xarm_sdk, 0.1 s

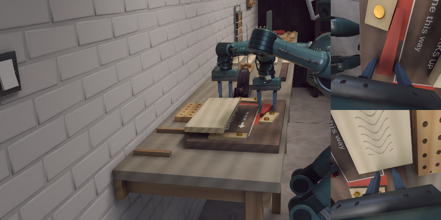R 499 18 77, 0 0 -100, 100 -1 0, 32. L 314 63 47, -1 0 -100, 100 -9 -1, 50. Base. Camera 186 1796 523, 31 -91 -27, -95 -30 -6
right.set_servo_cartesian([498.9, 18.3, 76.8, 180.0, -0.2, 89.7])
right.set_gripper_position(246)
left.set_servo_cartesian([314.0, 62.7, 47.0, -179.3, 0.2, 84.6])
left.set_gripper_position(386)
base.move(0.0, 0.0, 0.0)

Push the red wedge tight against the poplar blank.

right.set_servo_cartesian([498.8, 18.2, 77.0, 180.0, -0.2, 89.7])
left.set_servo_cartesian([314.0, 62.8, 62.5, -179.3, 0.3, 84.5])
